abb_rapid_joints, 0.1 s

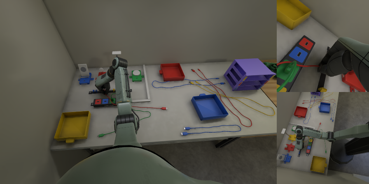R joints 9 38 73 38 -102 -71, 698 34 20, 0 1 -100, 28 96 1, 0, tips 20 49 150, 22 63 151, 8 54 76, -14 52 68. Torso joints 547. Base. Head -17 51. Camera 102 -22 720, 60 -18 -78, -29 -96 0
MoveAbsJ [8.7,37.6,73.3,38.3,-102.2,-71.2], vmax, fine, tool0;
g_MoveTo 0.0;
Set_thumb [19.6,49.2,149.6];
Set_index [22.2,63.2,150.6];
Set_middle [8.3,53.8,75.8];
Set_ring [-13.6,52.1,67.5];
Set_torso [546.5];
Set_base [0.0,0.0,0.0];
Set_head [-17.1,51.5];

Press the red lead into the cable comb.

MoveAbsJ [9.0,37.4,73.4,38.3,-102.1,-71.6], vmax, fine, tool0;
Set_thumb [20.6,63.3,145.1];
Set_index [24.3,49.3,146.0];
Set_middle [8.2,53.3,76.4];
Set_ring [-13.6,52.2,67.6];
Set_base [0.1,0.0,0.0];
Set_head [-16.9,51.5];
